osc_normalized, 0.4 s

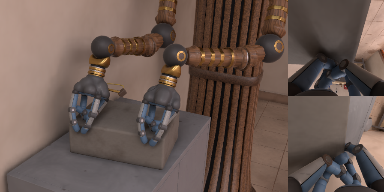R 845 -246 104, 46 0 -89, 72 -59 37, 0, tips 0 37 115, 26 7 183, 9 25 183, 22 0 135. L 805 -6 104, 45 -5 -89, -65 67 -37, 0, tips 0 -37 113, -21 -1 135, -12 -28 183, -26 -7 184. Camera 1855 451 722, -84 -39 -38, -44 90 3

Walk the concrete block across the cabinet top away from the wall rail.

[-0.130, -0.068, 0.006, -0.003, -0.010, -0.014, 1.00, 0.000, 0.000, 0.000, 0.000, 0.000, 0.000, 0.000, 0.000, 0.000, 0.000, 0.000, 0.000, -0.046, -0.046, 0.000, 0.000, 0.000, -0.005, 1.00, 0.000, 0.000, 0.000, 0.000, 0.000, 0.000, 0.000, 0.000, 0.000, 0.000, 0.000, 0.000]
